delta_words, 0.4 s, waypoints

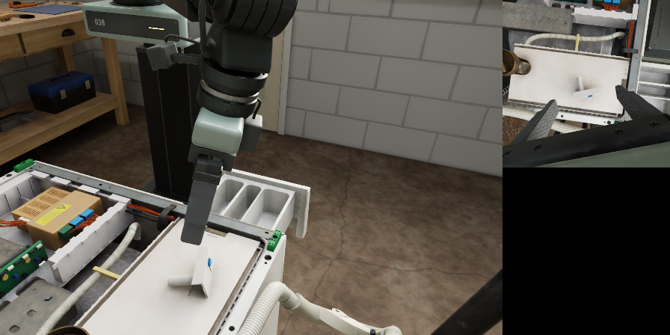R -60 284 375, -24 97 4, 4 -3 100, 102. Camera 426, 1 52 85, 100 -2 0

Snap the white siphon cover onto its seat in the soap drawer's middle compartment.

R down 86 tipaway 0
